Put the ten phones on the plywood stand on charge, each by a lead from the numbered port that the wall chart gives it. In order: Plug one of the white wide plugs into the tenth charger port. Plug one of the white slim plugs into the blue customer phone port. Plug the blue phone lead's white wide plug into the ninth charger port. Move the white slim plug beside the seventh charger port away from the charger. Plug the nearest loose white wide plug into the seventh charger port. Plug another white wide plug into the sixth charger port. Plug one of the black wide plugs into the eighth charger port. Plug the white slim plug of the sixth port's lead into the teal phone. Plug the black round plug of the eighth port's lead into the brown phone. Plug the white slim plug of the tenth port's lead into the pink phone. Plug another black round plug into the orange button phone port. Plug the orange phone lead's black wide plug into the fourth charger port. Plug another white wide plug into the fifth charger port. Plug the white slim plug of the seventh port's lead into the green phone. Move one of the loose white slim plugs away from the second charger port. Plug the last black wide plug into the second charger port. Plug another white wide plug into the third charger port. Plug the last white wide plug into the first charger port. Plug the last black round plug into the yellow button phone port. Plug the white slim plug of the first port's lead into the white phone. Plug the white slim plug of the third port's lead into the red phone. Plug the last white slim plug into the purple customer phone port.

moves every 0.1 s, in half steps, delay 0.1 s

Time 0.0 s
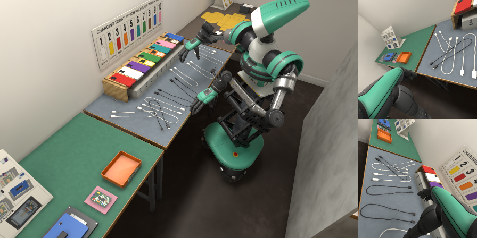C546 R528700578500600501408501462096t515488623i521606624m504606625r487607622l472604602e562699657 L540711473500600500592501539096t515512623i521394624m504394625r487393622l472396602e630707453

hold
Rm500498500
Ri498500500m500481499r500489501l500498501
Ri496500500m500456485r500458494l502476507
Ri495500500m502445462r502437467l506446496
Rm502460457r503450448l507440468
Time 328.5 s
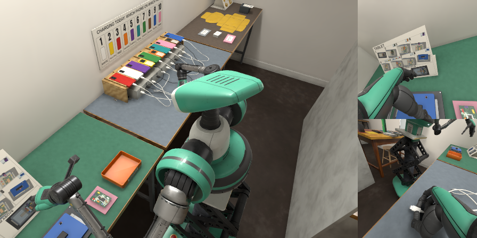C546 R530756543541591489474500403002t518534606i518558608m506545562r490541557l479541551e556683511 L401705336500598517600501497096t515512623i521394624m504394625r487393622l472396602e479711287

R478442510502522500500
R469432516502532500500e494474501
R466438519502540500500
R464452519502544500500
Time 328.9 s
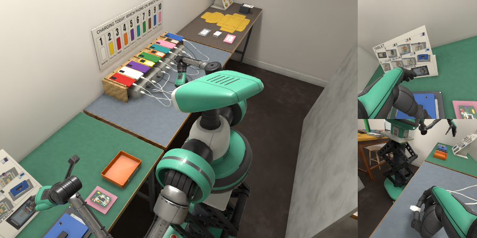C546 R524743545538591482456501410002t518534606i518558608m506545562r490543556l478542551e557679511 L401705336500598517600501497096t515512623i521394624m504394625r487393622l472396602e479711287

R465472517502550500500t501507496i502492495
R465486517504556499500
R467492518504558499500t501509496i502491495
R467492518504556499500t501511495i502489494
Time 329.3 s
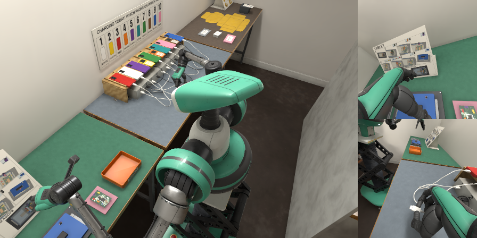C546 R516737549530591471425503434002t518535605i519557608m506545562r490543556l478542551e556677511 L401706336500598517600500497096t515512623i521394624m504394625r487393622l472396602e479711287

R467492518504556499500t501513494i502488493
R467492518504558499500t502514492i501486491
R469492516502558500500t503516490i499486490
R469492516502556500500t503517489i498487491
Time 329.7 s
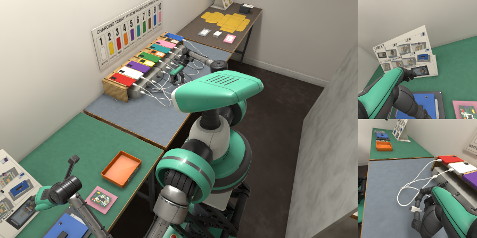C546 R509736553517591463405506471001t517534607i522556607m506545562r490543556l478542551e563676512 L401706336500598517600500497096t515512623i521394624m504394625r487393622l472396602e479711287

R467492516503556497500i501487492
R467490516503558497500
R467490516502558500500
R469490516502558500500
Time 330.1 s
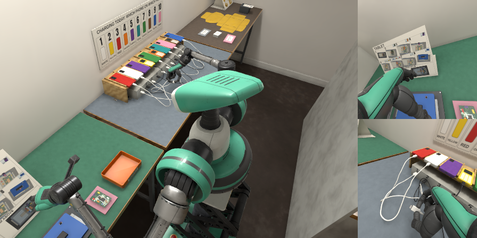C546 R501734556503591459401509513001t517534607i519556607m506545562r490543556l478542551e573675511 L401706336500598517600500497096t515512623i521394624m504394625r487393622l472396602e479711287

R469492516501558498500
R467492515501556498500
R467490515501556498500
R468490514500558498500
